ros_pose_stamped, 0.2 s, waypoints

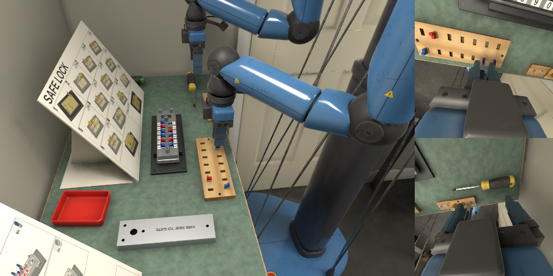R 329 -326 114, 0 0 -100, 0 -100 0, 94. L 301 0 57, 0 0 -100, 0 -100 0, 20. Base. Camera 419 570 575, -11 -74 -67, -99 13 2
right_pose: {position: {x: 0.3294, y: -0.3260, z: 0.1139}, orientation: {x: -1.000, y: 0.000, z: 0.000, w: 0.000}}
right_gripper: {position: 0.0940}
left_pose: {position: {x: 0.3011, y: 0.0003, z: 0.0569}, orientation: {x: -1.000, y: 0.000, z: 0.001, w: 0.001}}
left_gripper: {position: 0.0202}
base: {forward: 0.0000, left: 0.0000, turn_left: 0.000}

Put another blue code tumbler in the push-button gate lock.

right_pose: {position: {x: 0.3294, y: -0.3260, z: 0.1140}, orientation: {x: -1.000, y: 0.000, z: 0.000, w: 0.000}}
left_pose: {position: {x: 0.3006, y: 0.0011, z: 0.0471}, orientation: {x: -1.000, y: 0.000, z: 0.000, w: 0.000}}
base: {forward: 0.0001, left: 0.0000, turn_left: 0.000}
